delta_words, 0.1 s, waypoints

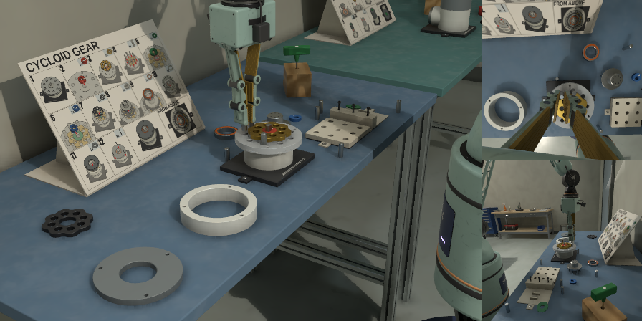R 0 528 1325, 1 100 0, 69 0 73, 10. Base. Camera 653, -1 44 90, 100 2 0

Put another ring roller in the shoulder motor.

R down 12 tipaway 0 close 10 B500500500
